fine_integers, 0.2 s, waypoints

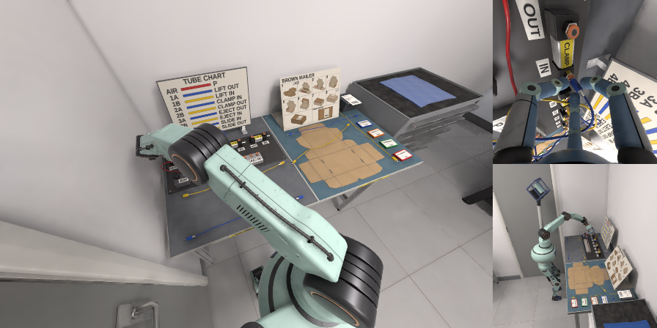R 666 300 80, 53 -30 -80, 69 -40 61, 21, tips 0 -19 146, 16 9 146, -16 9 146. Base. Head -20 53. Camera 38 185 709, 56 -21 -80, -34 -94 0
66574,30044,7956,22033,12742,4315,2072,0,-1884,14580,1594,878,14578,-1570,886,14555,0,0,0,-3503,9262

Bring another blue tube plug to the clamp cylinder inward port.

66829,29971,8066,23094,13381,3504,3031,0,-2104,14649,1994,1278,14678,-1970,1186,14655,5,5,1,-3497,9262
